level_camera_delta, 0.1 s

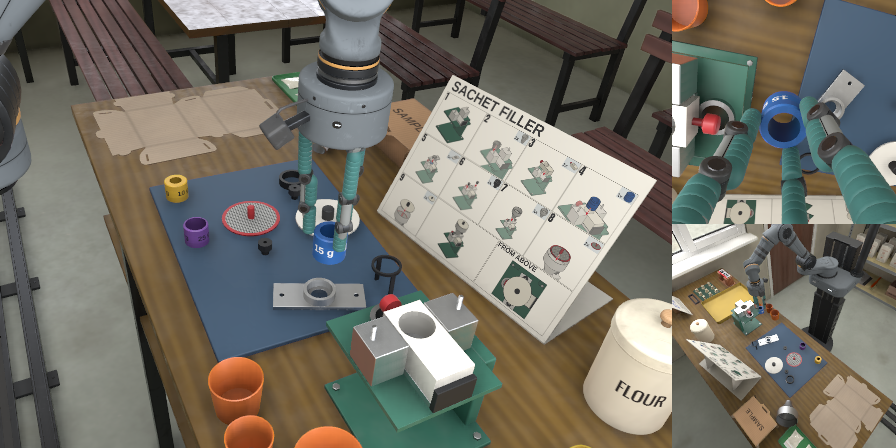R 25 462 606, -2 100 1, -99 -2 15, 40. Base. Camera 710, 4 60 80, 100 -7 0

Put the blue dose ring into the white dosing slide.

R539487465500501499491 B500500500
